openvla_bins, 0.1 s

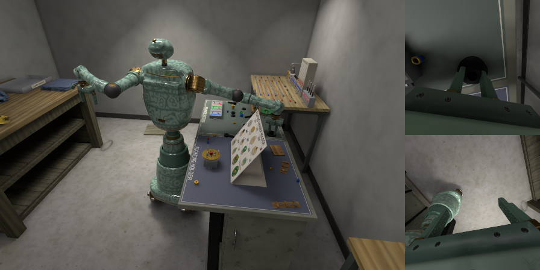R -805 -237 1567, -1 85 52, -93 -21 31, 110. L 516 -20 1630, -1 85 53, 82 31 -48, 32. Base. Camera 849, 1 -85 -52

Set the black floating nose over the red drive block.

128 128 128 128 128 128 255 128 123 125 128 128 128 0 128 128 128
